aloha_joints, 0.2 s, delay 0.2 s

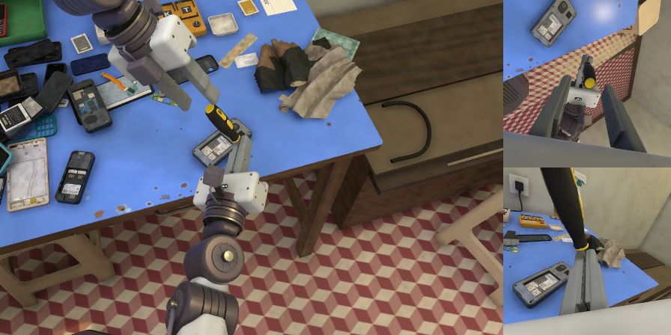R joints 50 -9 -101 58 28 -2 -151, 546 330 108, 48 87 0, 76 -42 50, 1. L joints 67 79 -55 124 -70 -5 13, 480 345 209, 47 -27 -84, 74 -41 54, 44. Torso joints 699. Camera 413 -76 752, 17 46 -87, 95 -30 2
[1.164, 1.387, -0.968, 2.160, -1.223, -0.085, 0.227, 0.42, 0.870, -0.150, -1.772, 1.013, 0.487, -0.034, -2.629, 0.01, 0.699]

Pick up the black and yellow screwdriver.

[1.099, 1.324, -1.004, 2.100, -1.158, -0.164, 0.179, 0.34, 0.878, -0.151, -1.790, 1.012, 0.500, -0.039, -2.665, 0.00, 0.699]
